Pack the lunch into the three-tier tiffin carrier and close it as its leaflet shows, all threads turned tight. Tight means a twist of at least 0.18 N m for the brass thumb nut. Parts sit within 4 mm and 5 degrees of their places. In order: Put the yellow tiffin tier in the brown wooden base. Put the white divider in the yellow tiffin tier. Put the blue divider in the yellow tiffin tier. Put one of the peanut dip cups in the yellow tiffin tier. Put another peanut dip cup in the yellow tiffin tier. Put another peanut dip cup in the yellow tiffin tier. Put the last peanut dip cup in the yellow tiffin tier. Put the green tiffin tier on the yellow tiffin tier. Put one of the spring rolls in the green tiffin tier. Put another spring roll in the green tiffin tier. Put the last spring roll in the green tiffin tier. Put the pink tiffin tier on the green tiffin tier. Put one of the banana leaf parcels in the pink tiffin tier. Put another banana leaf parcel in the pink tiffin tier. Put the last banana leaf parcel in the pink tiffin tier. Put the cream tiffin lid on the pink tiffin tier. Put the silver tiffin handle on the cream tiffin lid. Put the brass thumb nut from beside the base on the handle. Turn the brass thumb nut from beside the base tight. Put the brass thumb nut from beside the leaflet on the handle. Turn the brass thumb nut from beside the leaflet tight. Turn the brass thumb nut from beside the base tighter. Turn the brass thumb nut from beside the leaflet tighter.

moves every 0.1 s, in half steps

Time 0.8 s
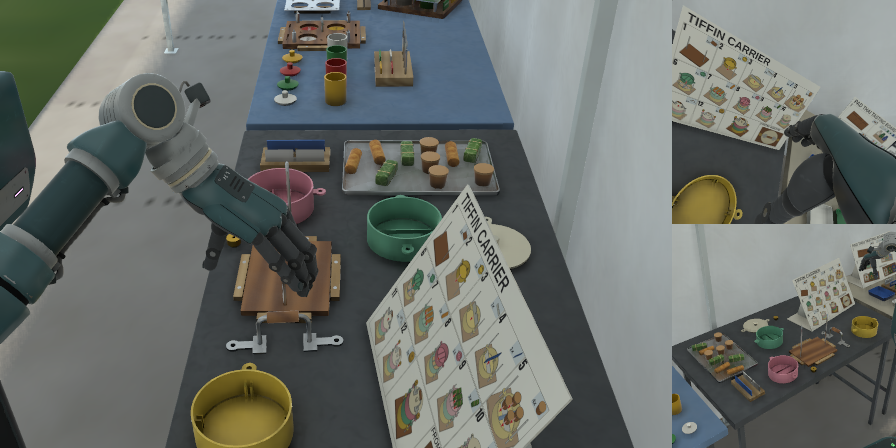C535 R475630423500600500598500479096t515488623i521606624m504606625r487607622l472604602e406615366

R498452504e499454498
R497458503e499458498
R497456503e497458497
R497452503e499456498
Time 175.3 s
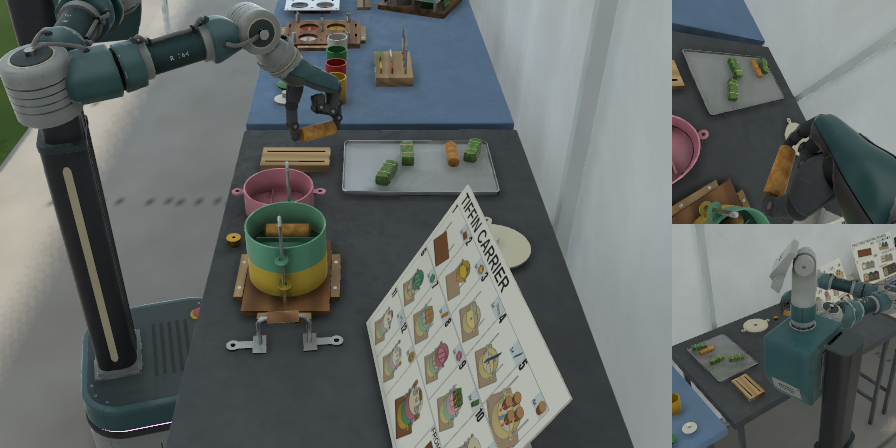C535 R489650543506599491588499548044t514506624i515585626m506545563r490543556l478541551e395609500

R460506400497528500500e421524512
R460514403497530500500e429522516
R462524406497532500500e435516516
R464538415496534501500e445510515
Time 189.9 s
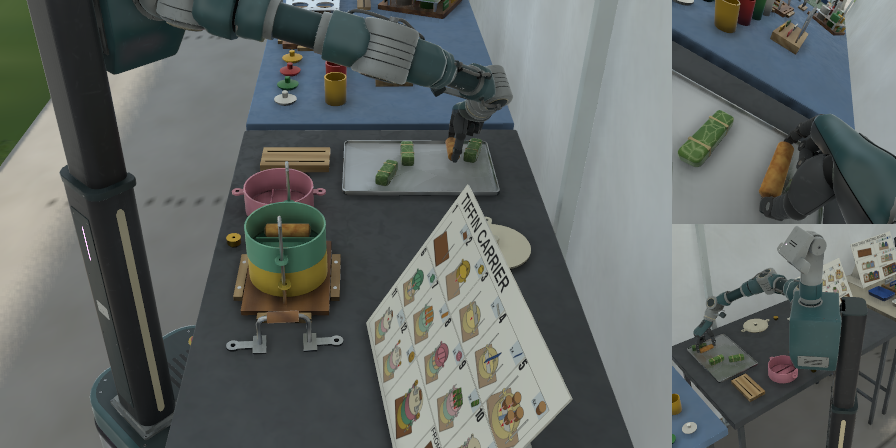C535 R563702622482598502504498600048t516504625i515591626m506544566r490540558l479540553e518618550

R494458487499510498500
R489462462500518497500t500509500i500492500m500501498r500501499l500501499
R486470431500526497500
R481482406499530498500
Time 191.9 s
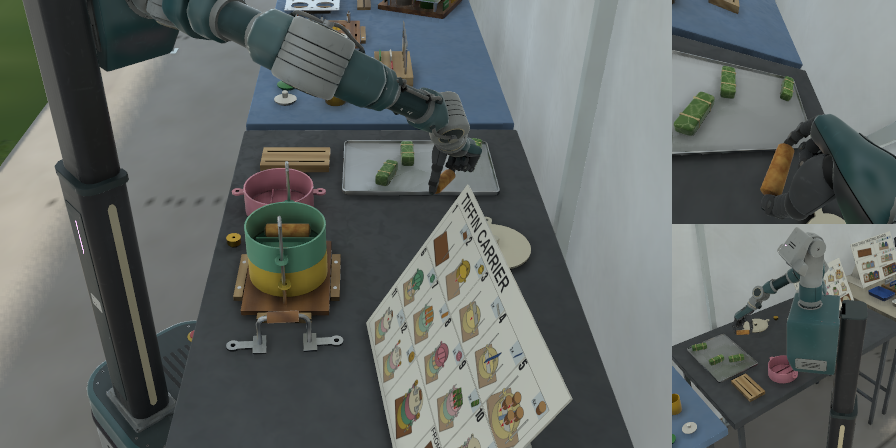C535 R550694572488599511558498581044t515507625i515587625m506545563r490543556l478542551e486602507

B507549436
B508554430
B508556426
B508555426
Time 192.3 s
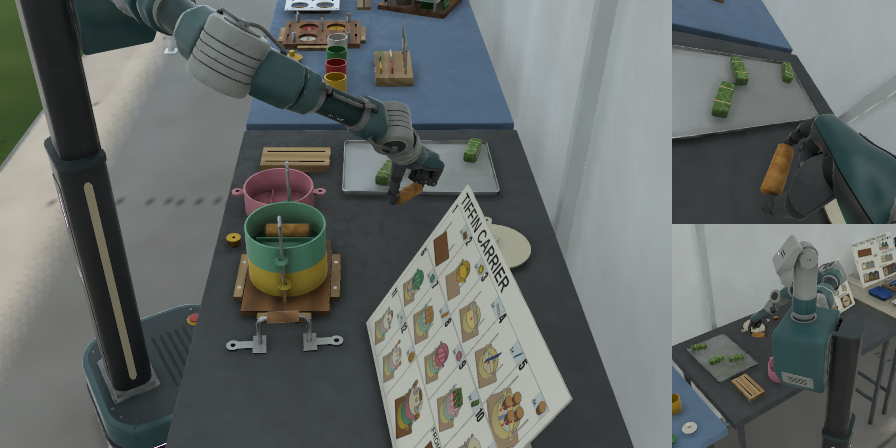C535 R530693560491599513574498568044t515507625i515587625m506545563r490543556l478542551e456602510

B508552431
R498500501 B507547438
B506540447
B504531458
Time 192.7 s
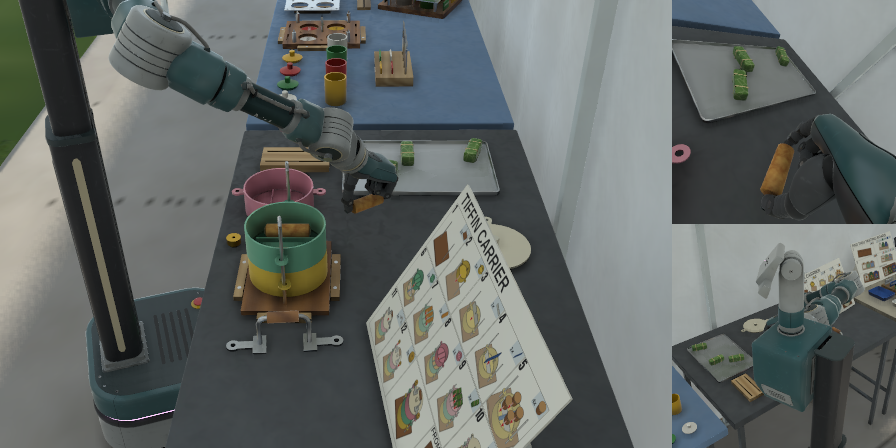C535 R511693553493599514585498552044t515507625i515587625m506545563r490543556l478542551e428602517

B502521472
B501509487
hold
hold
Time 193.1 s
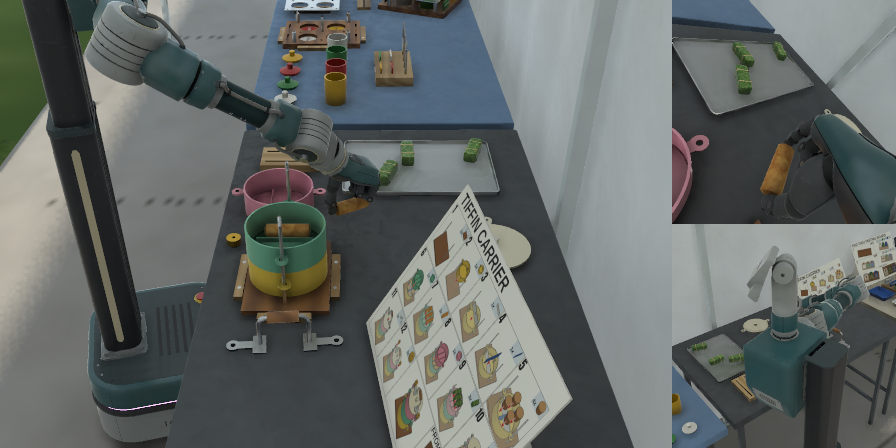C535 R506694551494599515588498548044t515507625i515587625m506545563r490543556l478542551e421602520

hold
hold
hold
hold
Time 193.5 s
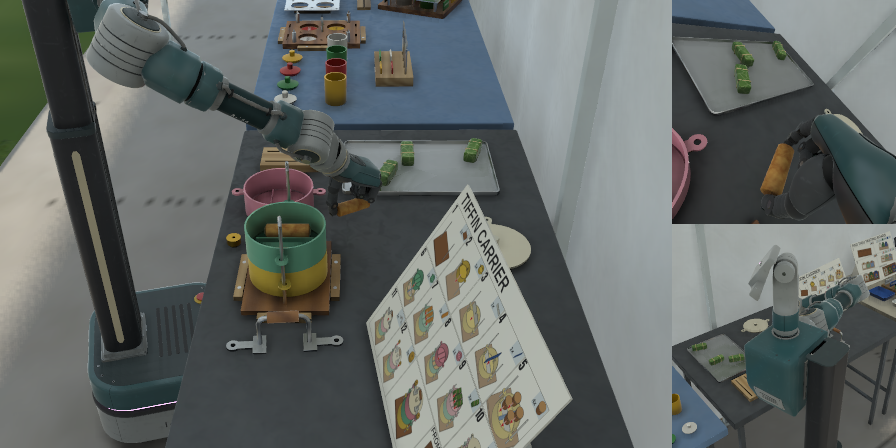C535 R506694551494599515588498548044t515507625i515587625m506545563r490543556l478542551e421602520

hold
R498480501500504500500
R497460503500506500500
R493432498500512500500
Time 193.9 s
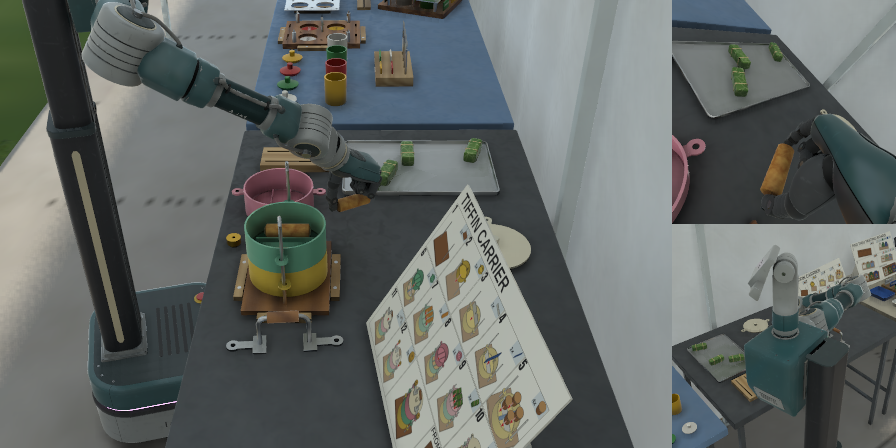C535 R506690551494599515589498546044t515507625i515587625m506545563r490543556l478542551e419601519

R489414493500516500500
R480406483500520500500t499509500i501492500
R470410471500524500500
R456424454502524499500
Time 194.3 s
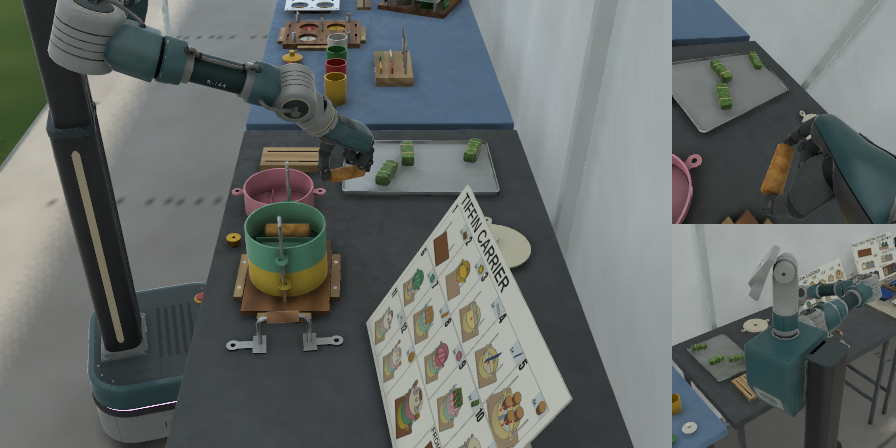C535 R503671547497599516595498532043t514508625i515587625m506545563r490543556l478542551e406596517

R441442440502524499500
R433466431501522502500
R428486427501520502500e424490507
R428504427501518502500
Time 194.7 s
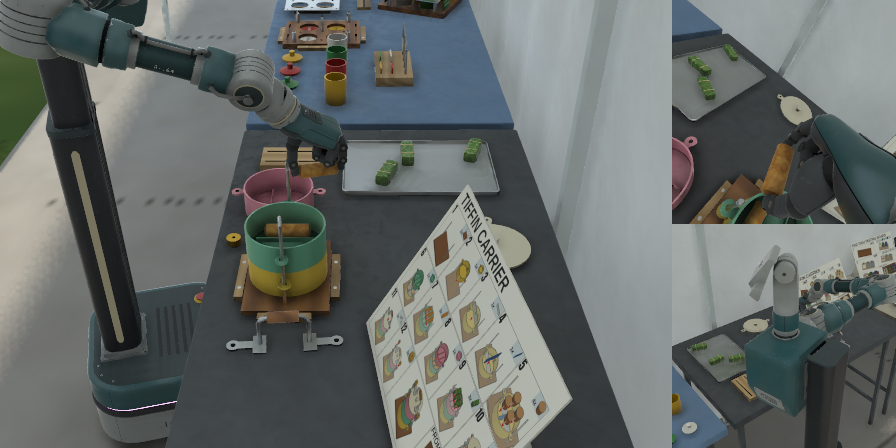C535 R489663533499599517599498516043t514508625i515587625m506545563r490543556l478542551e388590518

R430518431503520500500t501509500
R442536441501520502500
R457548455500518500500
R476546475500514500500
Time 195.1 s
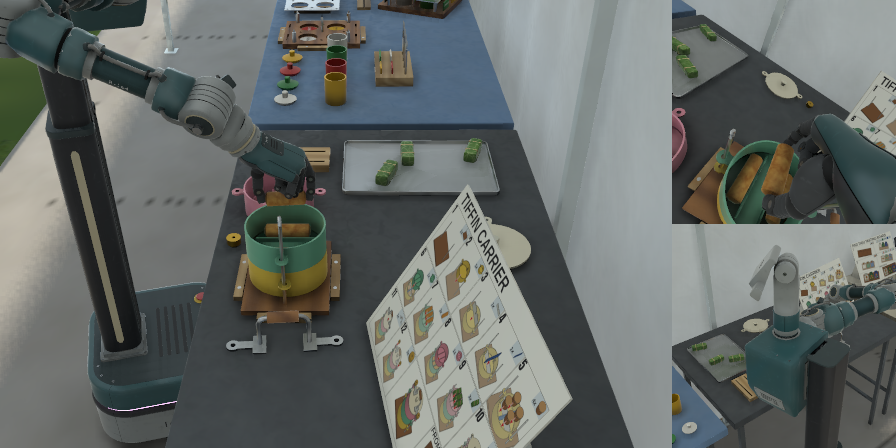C535 R477670519502598518600498502043t514508625i515587625m506545563r490543556l478542551e378590520

R491536492500508500500
R500522503498504501500t502508500
hold
hold
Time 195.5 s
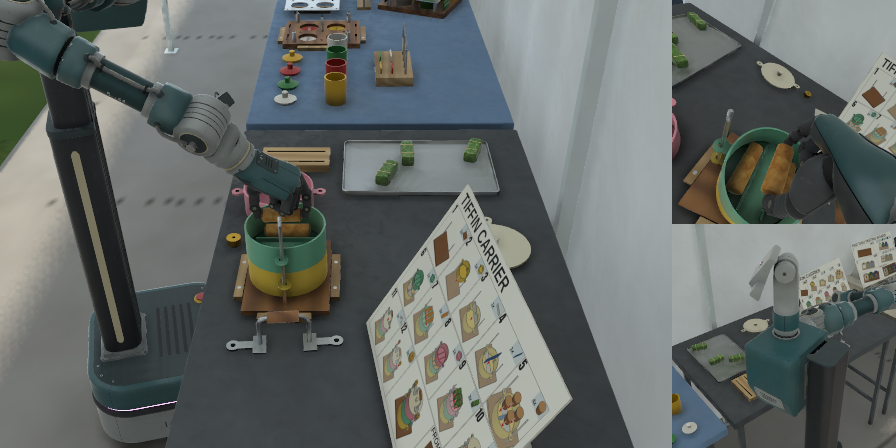C535 R476676518502598518600498498043t515508625i515587625m506545563r490543556l478542551e379591519

R500498503500500500500
hold
R500498503
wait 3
R503500503
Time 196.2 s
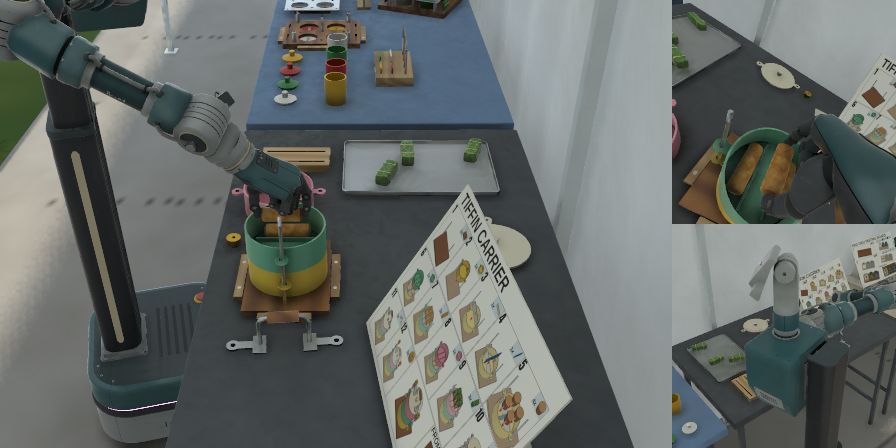C535 R476675518502598518600498498043t515508625i515587625m506545563r490543556l478542551e379591519

hold
hold
hold
R503512503
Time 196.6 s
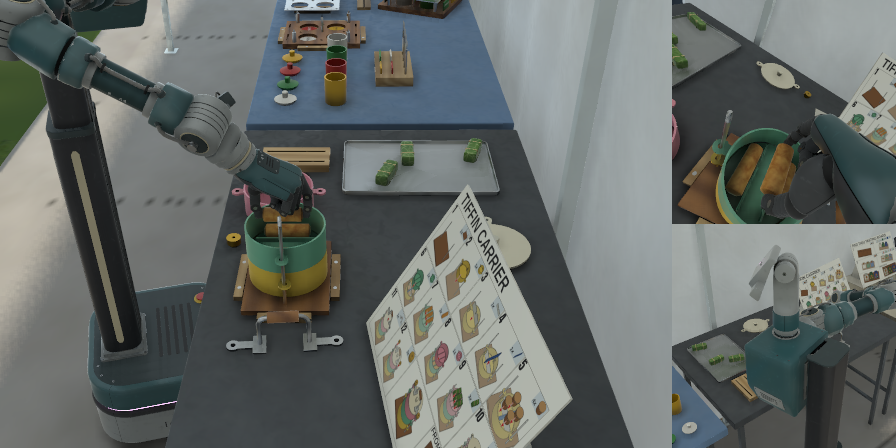C535 R476676518502598518600498498043t515508625i515587625m506545563r490543556l478542551e379591519

R504526502502500499500
R504536502
R503542503
R501542504
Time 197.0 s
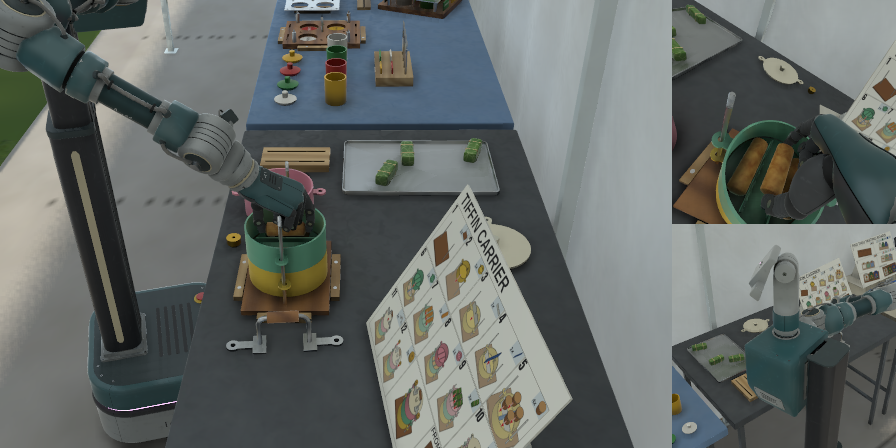C535 R477684518503598519600498498043t515508625i515587625m506545563r490543556l478542551e382594518

R500536503
R498528501
R500520503
hold
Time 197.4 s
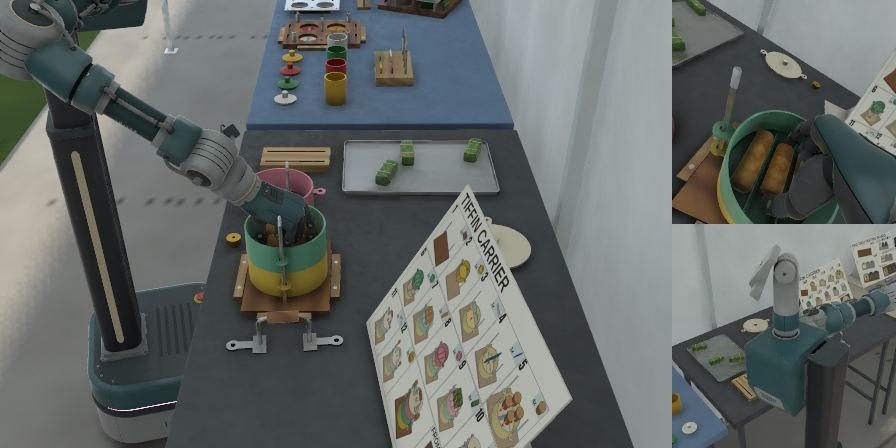C535 R477690518503598519600498497043t515508625i515587625m506545563r490543556l478542551e385598518

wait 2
Rt500504500i500496500
Rt500501500i500499500
Rt500499500i500501500
Rt500498500i500502500
Rt500498500i500502500
Rt500497500i500502500
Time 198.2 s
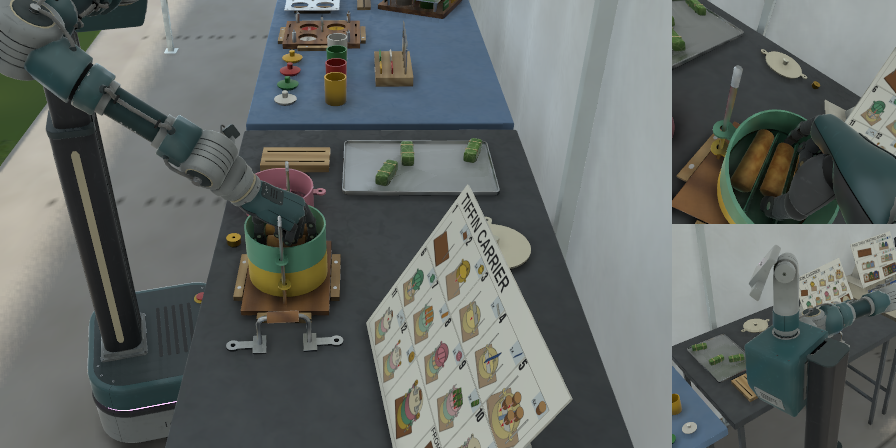C535 R477690518503598519600498497048t515505625i515590625m506545563r490543556l478542551e385598518

Rt500491500i500508500m500499504r500498503l500499503
Rt500489500i500510500m500499506r500497504
Rr500498506l501498506
Ri500503500m500500506l501499503
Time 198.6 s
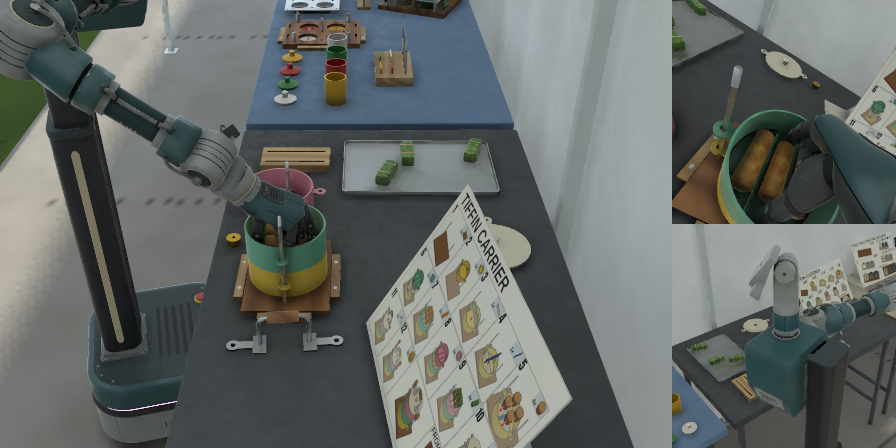C535 R477690518503598519600498497063t515494625i515600625m506544568r490540561l478540555e385598518

R500492503m500500506r500500503
R500480503r500500502l500500502
R498466504r500500502
R498454504m500500501r500500502
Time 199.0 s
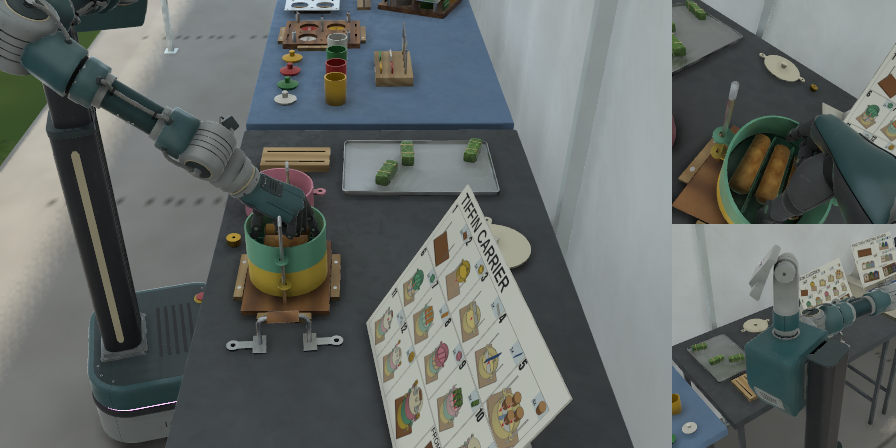C535 R477685518503598519600498497064t515493625i515600625m506544574r490540564l478540558e383596518

R500446503r500500502l500500501
R501446502r500500502
R501444502l501500501
R500438503
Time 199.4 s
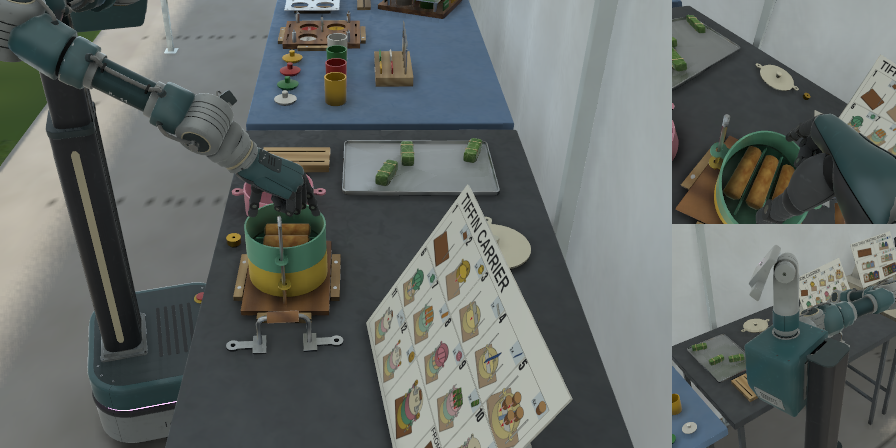C535 R477673518503598519600498498064t515493625i515600625m506544574r490540566l478540559e379591519

R500442503
R500456503l500499501
R500476503
R501490502
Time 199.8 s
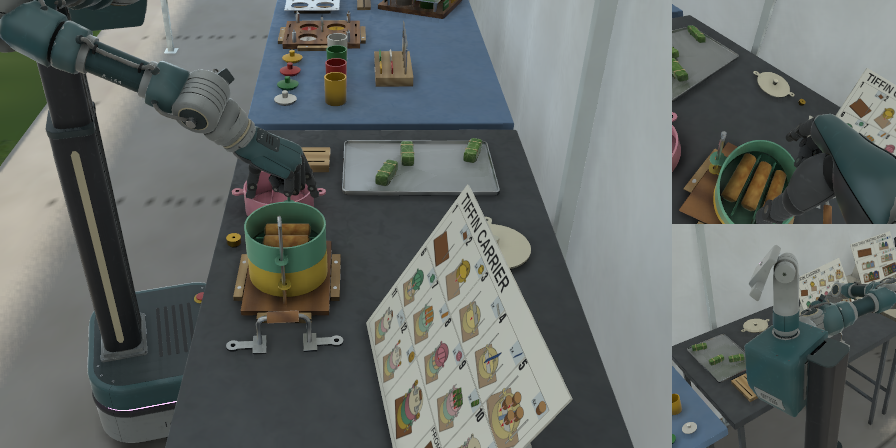C535 R477665518503598519600498498064t515493625i515600625m506544574r490540566l478539560e377588520

hold
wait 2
Rm500500501
Rt500499500i502502500m499501512r500499505l501500501
Rt500497499i504504499m498511533r499501525l502497513
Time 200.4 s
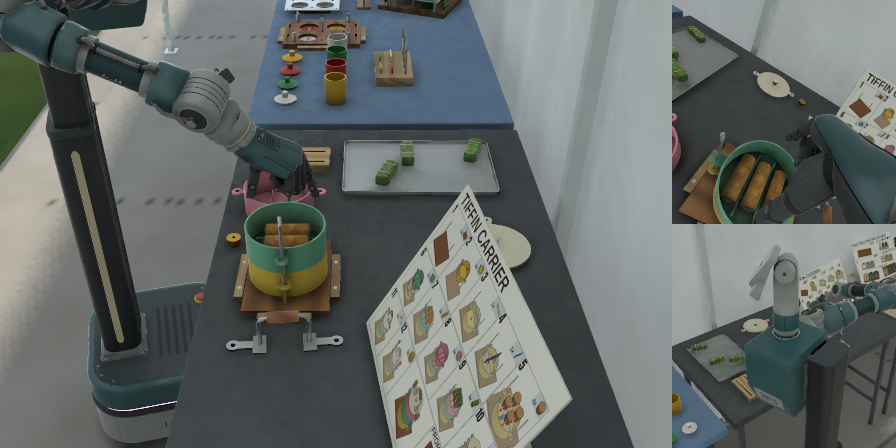C535 R477665518503598519600498498064t515493625i515601625m506543577r490540567l479539560e377588520

Rt500495499i505505499m498541547r497527550l499509538
Rt500495499i504504499m499555539r495560550l494539547
Rm500546519r499559531l491566529
Rm500525502r500543506l494557506
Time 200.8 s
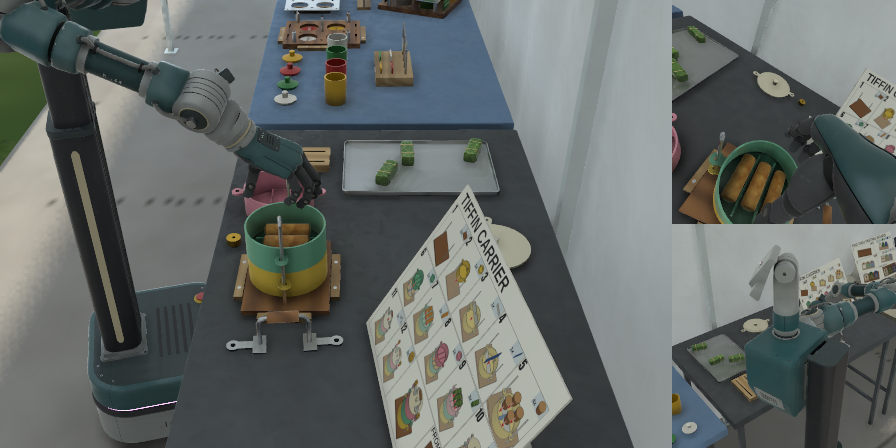C535 R477665518503598519600498498096t515488623i521605624m504593626r486589624l474572610e377588520

Rm500513499l498528495
Rr500508498l501508496
Rl500503498
Rr500502500l500503498
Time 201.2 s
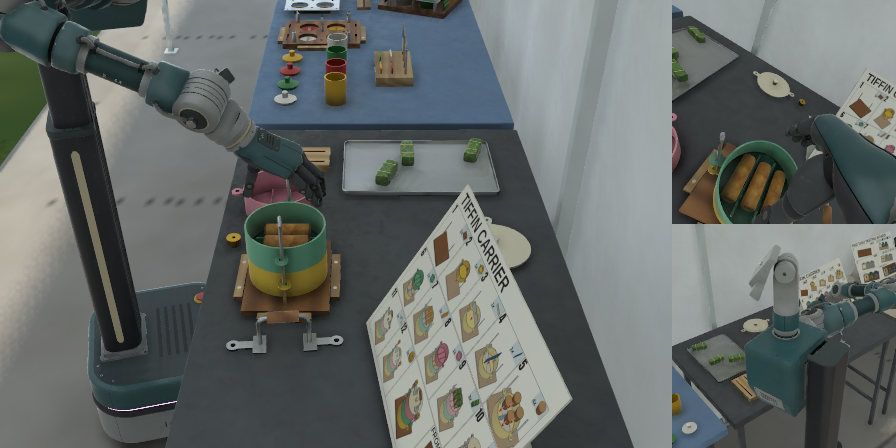C535 R477665518503598519600498498096t515488623i521606624m504606625r487606621l472602603e377588520

Rl500501500
hold
hold
Rl500501499
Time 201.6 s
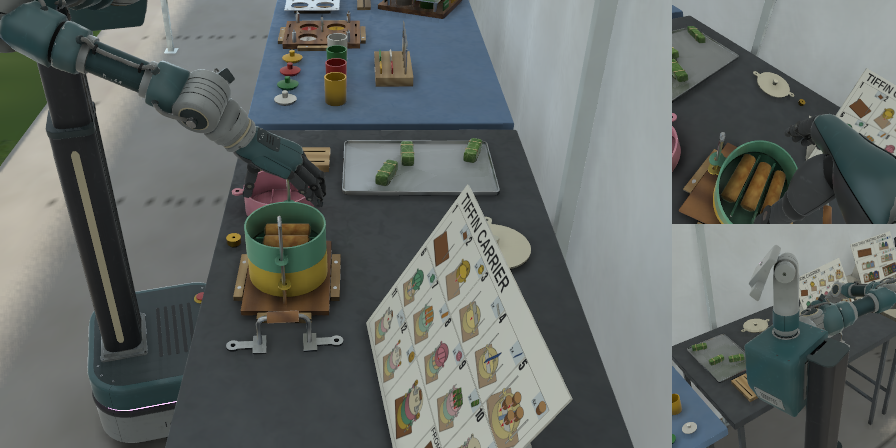C535 R477665518503598519600498498096t515488623i521606624m504606625r487607622l472603603e377588520

hold
hold
hold
hold
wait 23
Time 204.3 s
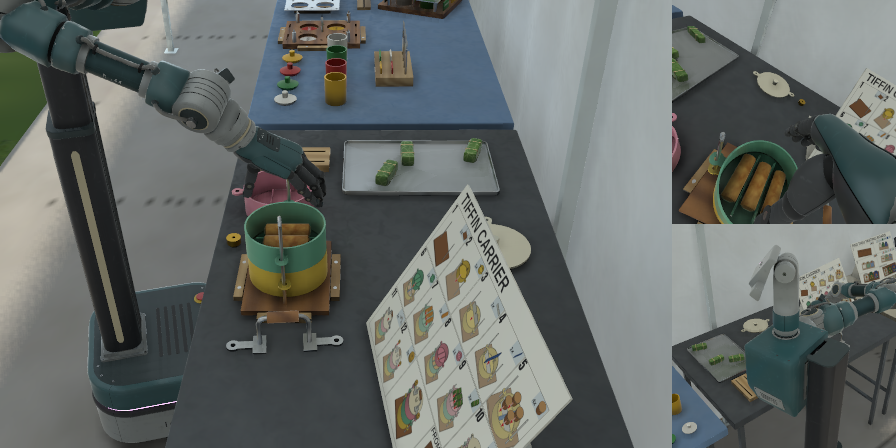C535 R477665518503598519600498498096t515488623i521606624m504606625r487607622l472602603e377588520

R507488515497494500500t500504501i500499500m500499500r500499500l500498501
R519476528496488498500t500512501i500494501m500493500r500493500l500493503
R530464545493478498500t500517501i500488501m500488500r500488500l500489505
R535458560490470501500t500515501i500486501m500488500r500488500l500488504
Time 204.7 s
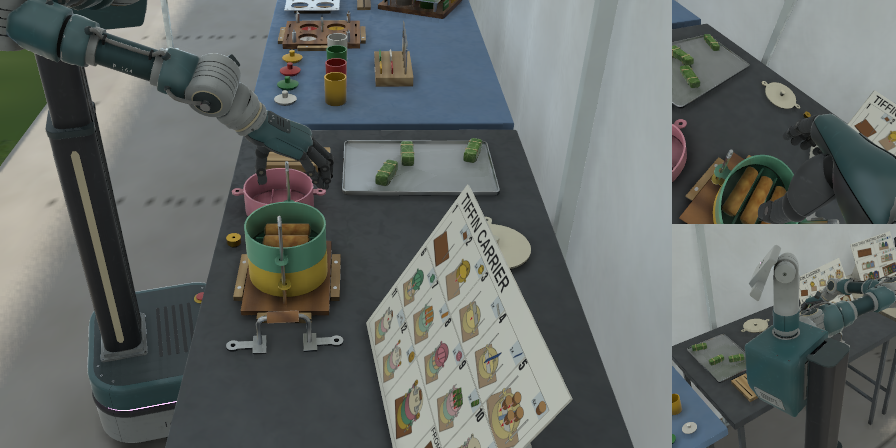C535 R482659525502599515599497510081t515501624i521596626m504597625r488598622l473592608e379588520

R534462568489466499500t500513500i500488500m500488500r500488500l499487502
R528470570489466499500t500513500i500489500m500488500r500488500l500489500
R523480570489466499500t500512500i500489500m500488500r500488500
R517492572490464501500t500511500i500488500m500488500r500488500l500494499
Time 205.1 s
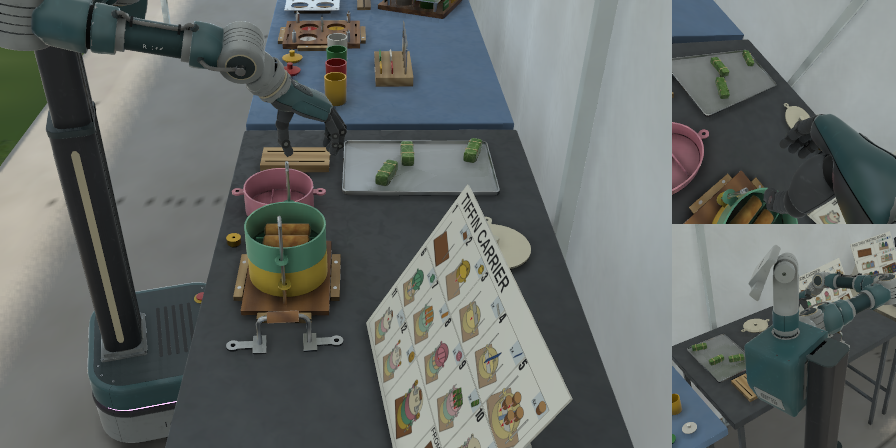C535 R487654539499600506594499535052t515516624i521582626m504583625r488583622l473578609e385588519

R510504573490464503500t500509500i500488500m500488500r500488500
R503516574490464503500t500508500i500488500m500488500r500488500l500495500
R497526576490464503500t500500499i500498500m500499500r500494500l500498500
R491534576490464503500t501505499i500496499m500499500r500495500l500496500
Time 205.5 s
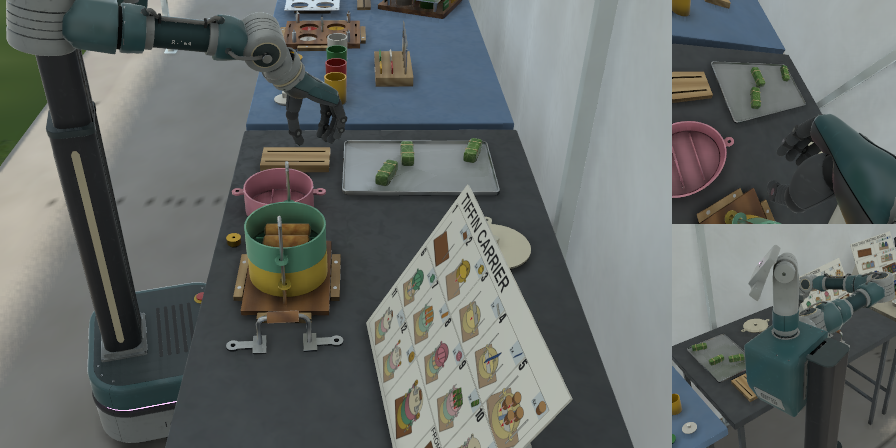C535 R487658554496600497581505559035t515523624i521571626m504573625r488571622l473573609e394590517

R485542575490466503500t500502500i500498500m500497500
R481552576490466506500t500501500m500497500l500498500
R478560576490464506500t500504499i500496499m500497499
R475566576491464508500t500498500i500499500m499500500
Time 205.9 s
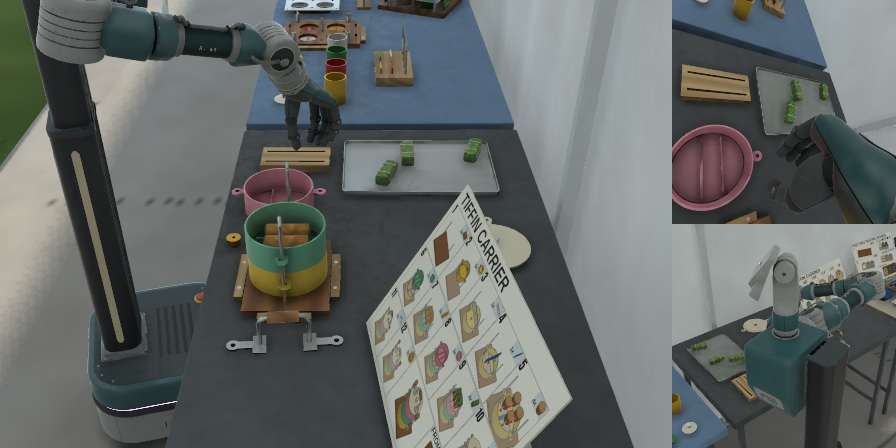C535 R483670570494599488562513577028t515526623i521567625m504570625r488569622l473571609e405593517

R471568577491466508500t500503500i500498500m500499500
R470566576489466509500t500498501i500501501
R473564573489466509500t500501500i500499500
R475560569492470509500t500499501i500501500m500499500
